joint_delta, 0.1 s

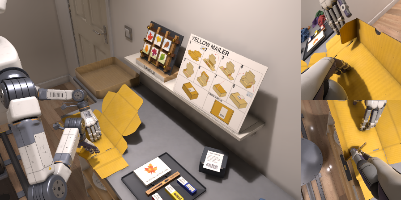R joints -12 41 -35 133 22 -87 16, 233 -187 901, -39 -26 -88, 73 50 -47, 28, tips 56 104 74, 28 144 96, 4 150 106, -18 144 98, -40 123 85. L joints 12 19 -40 91 56 -69 -65, 383 23 835, 1 -3 -100, 11 99 -3, 96, tips 16 10 123, 21 -105 124, 4 -106 125, -13 -107 121, -28 -105 102. Torso joints 870. Base. Camera -53 -1118 1899, 49 65 -58, 79 -61 -1

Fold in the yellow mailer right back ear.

R429598557494544641462499t500500500i500499501m500503496r500499501l500501499 L501497496488488501506490t503497500i501500501m498505502r500499499l500500500 B500500500
